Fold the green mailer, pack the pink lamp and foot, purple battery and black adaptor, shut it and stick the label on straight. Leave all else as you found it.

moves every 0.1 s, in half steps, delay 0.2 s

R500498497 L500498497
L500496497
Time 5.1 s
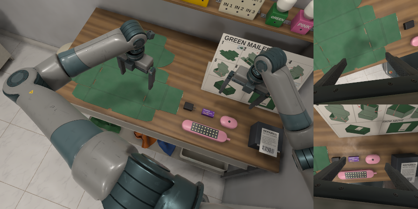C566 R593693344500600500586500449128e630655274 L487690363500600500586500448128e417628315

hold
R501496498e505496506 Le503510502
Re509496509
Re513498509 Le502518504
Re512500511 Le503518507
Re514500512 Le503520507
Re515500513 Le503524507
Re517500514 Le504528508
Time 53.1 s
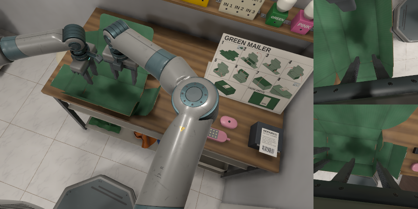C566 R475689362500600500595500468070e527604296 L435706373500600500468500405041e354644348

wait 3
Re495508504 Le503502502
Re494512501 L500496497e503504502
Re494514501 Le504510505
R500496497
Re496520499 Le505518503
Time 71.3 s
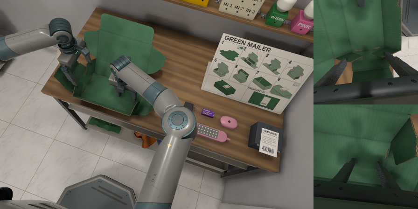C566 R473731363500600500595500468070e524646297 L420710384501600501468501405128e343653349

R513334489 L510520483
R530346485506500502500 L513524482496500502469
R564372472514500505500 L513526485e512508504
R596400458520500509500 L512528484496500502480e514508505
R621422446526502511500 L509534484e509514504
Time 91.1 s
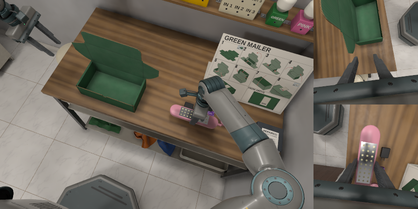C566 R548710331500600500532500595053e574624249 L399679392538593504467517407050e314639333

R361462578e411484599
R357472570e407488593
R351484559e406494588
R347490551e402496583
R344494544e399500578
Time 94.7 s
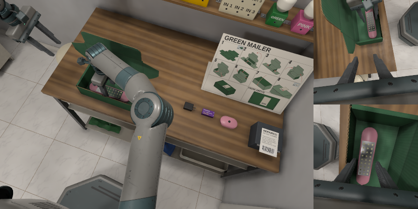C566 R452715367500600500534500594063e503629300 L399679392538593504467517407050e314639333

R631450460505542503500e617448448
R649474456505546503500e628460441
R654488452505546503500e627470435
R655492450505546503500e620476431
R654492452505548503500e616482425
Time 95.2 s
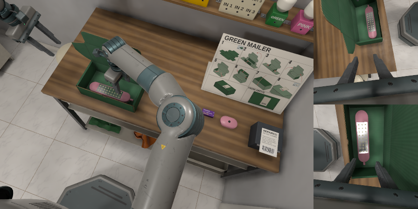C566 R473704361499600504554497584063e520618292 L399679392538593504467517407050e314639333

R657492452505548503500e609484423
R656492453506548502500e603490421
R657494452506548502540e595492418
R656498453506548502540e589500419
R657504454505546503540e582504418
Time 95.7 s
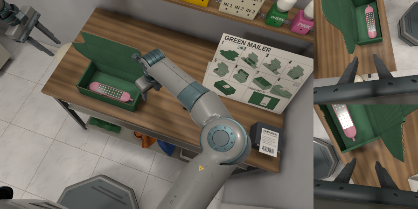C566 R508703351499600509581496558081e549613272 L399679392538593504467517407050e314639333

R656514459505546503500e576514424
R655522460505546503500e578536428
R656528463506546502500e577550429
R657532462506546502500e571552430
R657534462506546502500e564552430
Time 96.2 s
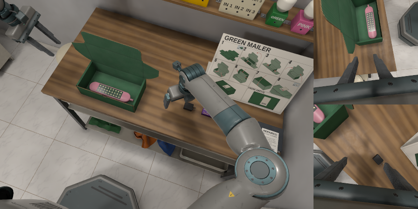C566 R537705344500599513595496532121e563614259 L399679392538593504467517407050e314639333

R657532462506546502500e559558434
R656532463506546502500e552560441
R656532463506546502500e541550448
R652532465506544502500e532542454
R644530467506542502500e524534466
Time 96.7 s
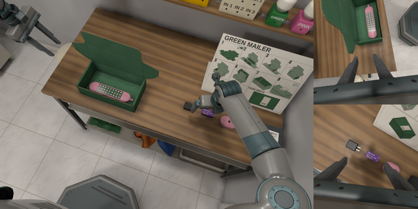C566 R569712337502599517600498499121e577625244 L399679392538593504467517407050e314639333

R625526468506536502500e520530472
R604520473504530501500
R569512482503520500500
hold
R511500495501504498500
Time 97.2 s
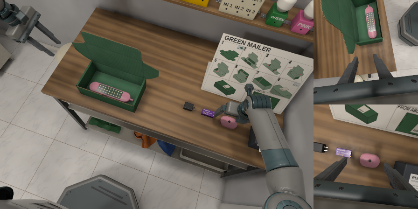C566 R597718331505598519596500471121e583633235 L399679392538593504467517407050e314639333

hold
hold
hold
hold
R498498499
R497498500 L498498499
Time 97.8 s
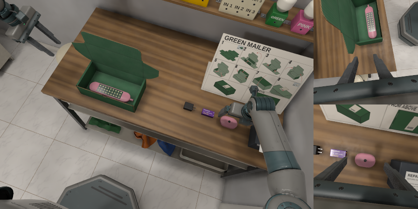C566 R599718331506598520595500469121e583633234 L399679392538593504467517407050e314639333

hold
R497498500
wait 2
R498534499500500500486
R500568500
R500586500
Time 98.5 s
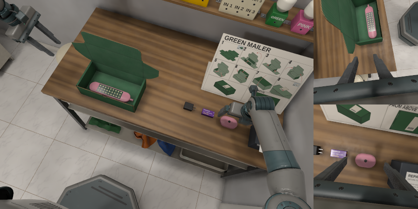C566 R599718331506598520595500470121e583633235 L399679392538593504467517407050e314639333

R500574503
R499546502
hold
hold
hold
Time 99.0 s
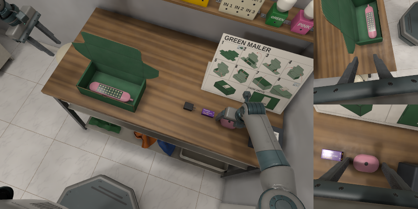C566 R599732332506598519595500470107e583640237 L399679392538593504467517407050e314639333

hold
R500498497500500500466
hold
R500498497
hold
hold
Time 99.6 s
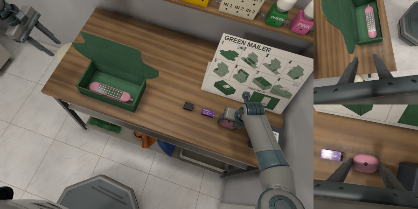C566 R598733332506598520595500470084e583641237 L399679392538593504467517407050e314639333

hold
R501466498
R496432499
R472398505
R440390509500502500500
R400408517e481442516
R369434525e474446530
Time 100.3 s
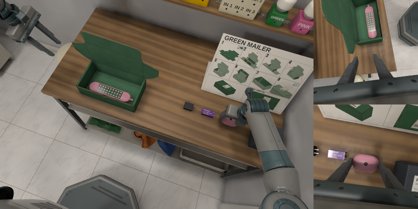C566 R597723332506598520595500469084e583638236 L399679392538593504467517407050e314639333

R350458529e469454544
R343466531e465460553
R342468530500502500500e459462562
R343468528e455462564
R342470530e449464569
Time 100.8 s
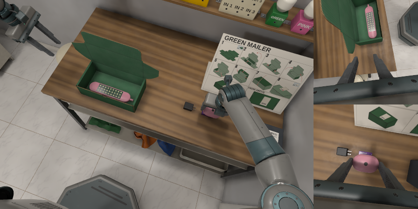C566 R570711338507598520595499468084e579627241 L399679392538593504467517407050e314639333

R342468530500502503500e442462572
R342470530e436466577
R343472531e429468580
R344476537e420472585
R346482545e411478591
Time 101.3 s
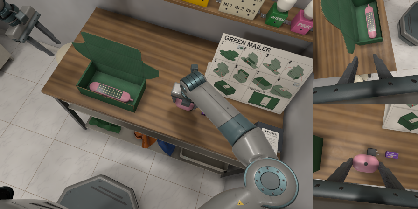C566 R537705344507598520594499467084e568618254 L399679392538593504467517407050e314639333

R349490555e403488596 L501498498
R350496560e396498595
R350498563e390504594
R350496563e383508589
R351496561502502501500e378514585
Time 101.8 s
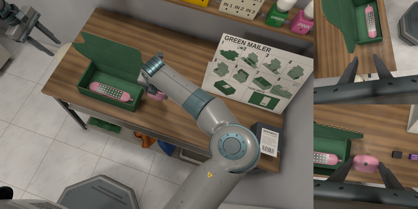C566 R505702354507598519594499467084e550613272 L399679392538593504467517407050e314639333

R351496561e375520580
R353498563e368526576
R350498563e361528568
R350498563
R353500563503500500500
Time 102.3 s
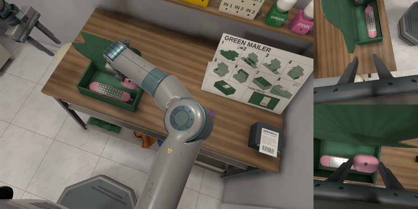C566 R475702368507598518594500466084e524615289 L399679392538593504467517407050e314639333

R361514566
R376536564e350574543
R418576557e381590536
R460606546e422596528
R494620530
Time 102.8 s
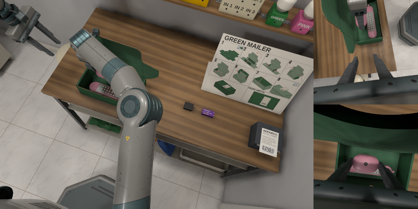C566 R446706381507598518594499466084e494625300 L399679392538593504467517407050e314639333

R506612516
R508592506
R504568501
R502542497
R502520497500500500510
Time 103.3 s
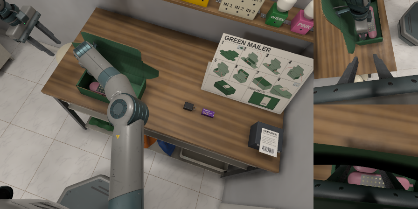C566 R443729387507598519594500466084e485643304 L399679392538593504467517407050e314639333

R502504497
hold
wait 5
R503498495 L502496497
hold
hold
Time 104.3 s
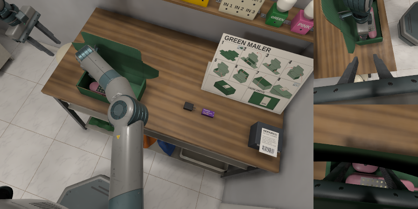C566 R443732387507598519594500466094e484645305 L399679392538593504467517407050e314639333

hold
hold
R497458490
R495416482
R496372475
R507358466
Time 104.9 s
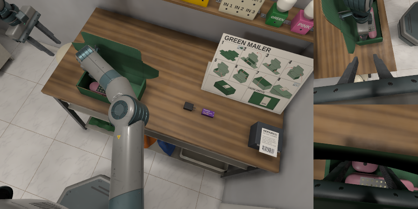C566 R443730386507598519594500466094e486642304 L399679392538593504467517407050e314639333

R544376455e565410475
R585410442e601416468
R624448436500500500500e634432460
R643474430e646452453 L502498497
R653488429e647466447
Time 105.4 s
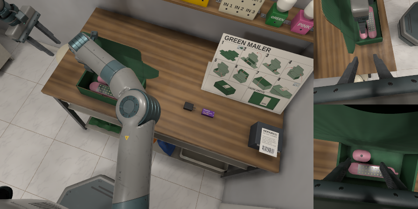C566 R448707380508598520594500466094e496626300 L399679392538592504467517407050e314639333

R654494428e642476441
R654496430e637482435
R654498428497498500500e631488429
R654496430e625492424
R653494429e619496418
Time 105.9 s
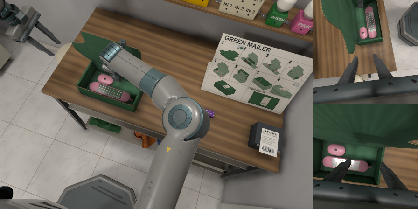C566 R481703365507598520594500466094e532616286 L399679392538593504467517407050e314639333

R653494429e612500415
R652494431498500499503e607506411
R654502438e600514411
R657512444e592526415
R656526459e579536426
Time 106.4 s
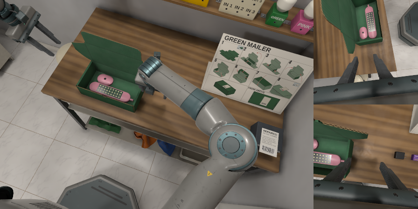C566 R512702351507598520594500467097e556615267 L399679392538593504467517407050e314639333

R657538472e568542435
R658546482e558550446
R658548484500498500500e551552453
R654546486
R647544486
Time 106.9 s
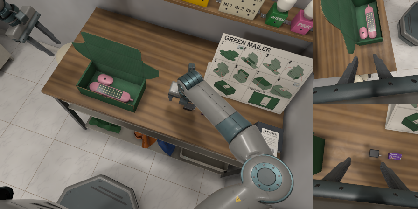C566 R544709345507598520594500467097e571624253 L399679392538593504467517407050e314639333

R629538488
R606532489
R569522492
hold
hold
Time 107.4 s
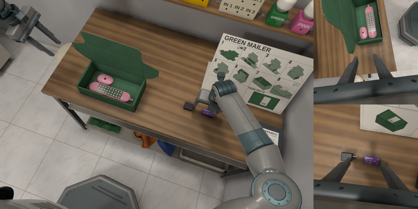C566 R570717343506598519595501468097e577632247 L399679392538593504467517407050e314639333

R501498498
hold
hold
hold
hold
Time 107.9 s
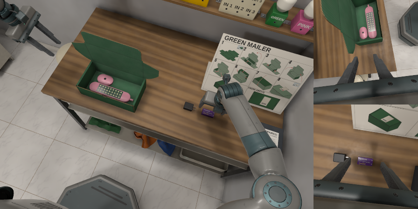C566 R574719343507598520595500468097e578634246 L399679392538593504467517407050e314639333

R497498500
hold
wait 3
R500532497500500500486e496510512
R500564497
R501580496
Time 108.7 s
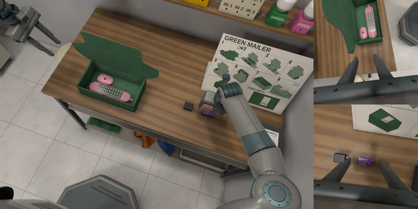C566 R574719343507598520595500468093e577634247 L399679392538593504467517407050e314639333

R501570496
R501544496
hold
hold
hold
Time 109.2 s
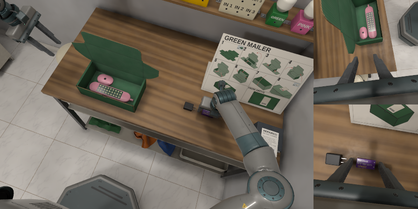C566 R574732343507598519595500468083e578639248 L399679392538593504467517407050e314639333

R501498498500500500466
hold
hold
R498498499
hold
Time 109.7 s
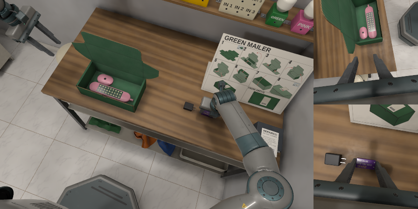C566 R574732343507598519595500468060e578639248 L399679392538593504467517407050e314639333

hold
R500464497
R494430498e495466497
R470396501e490444497
R434390503500502500500
R393406505
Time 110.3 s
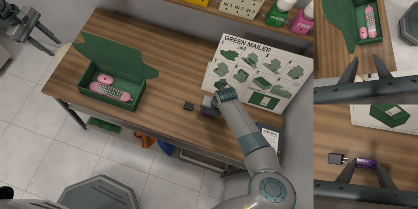C566 R574726343507598520595500468060e578637248 L399679392538593504467517407050e314639333

R362428508
R345446511500502500500e454450548
R341452510e446450555
R338456511e440452561
R339458513e434458566
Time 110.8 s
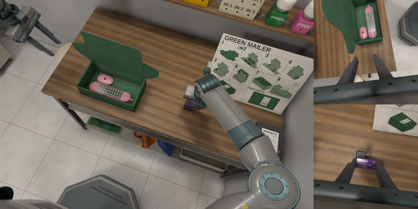C566 R550710345508598520594499467060e573625251 L399679392538593504467517407050e314639333

R339466526e423466578
R342476540e410476589
R345488552499502502500e400488596
R347494561e394498599
R348496566e386504596
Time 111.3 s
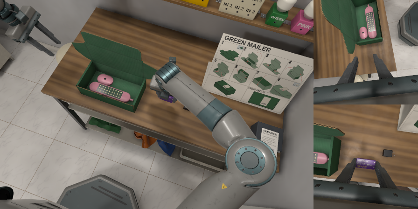C566 R517703350508598519594499466060e558616265 L399679392538593504467517407050e314639333

R348498566e381512592
R348498566e373514586
R349498567e367520580
R353508570e364532575
R365526569e367548570
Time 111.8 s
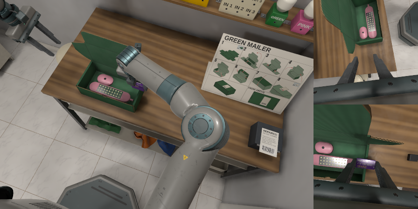C566 R482702365508598518594499465060e529616287 L399679392538593504467517407050e314639333

R405566562e397568559
R449602552
R487620535
R502616521
R507596507
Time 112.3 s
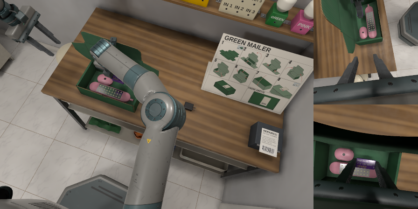C566 R464714377508598518594499465060e510625297 L399679392538593504467517407050e314639333

R504572501503500500500e493546510
R502542497
R501520496503500500510
hold
R502500497500500500500
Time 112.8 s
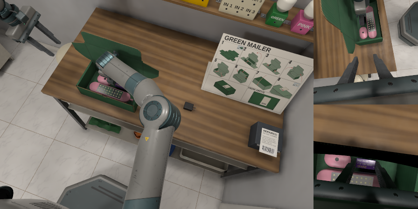C566 R464731379508598520594500465064e508638301 L399679392538593504467517407050e314639333

hold
R501498498
hold
hold
hold
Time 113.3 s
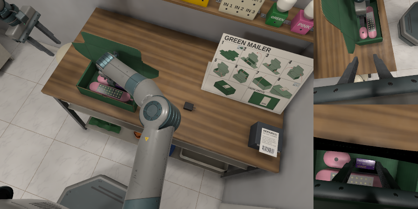C566 R464731379508598519594500465070e508638301 L399679392538593504467517407050e314639333

hold
hold
R502498497
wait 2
R500456490
R497414483
R500370473e515420479
R509358463500496500500e526410470
R549380451500480500500e568422455
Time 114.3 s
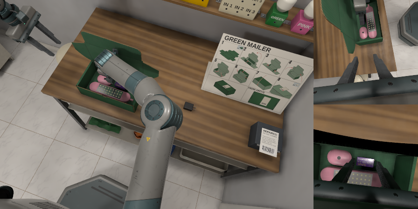C566 R464724377508598520594500465070e509635300 L399679392538593503467517407050e314639333

R593416438500462500500e615448442
R632456431499448502500e648476429
R650478427499444502500e658494418
R655490426497442500500e653510412
R654492425498442499500e645520406
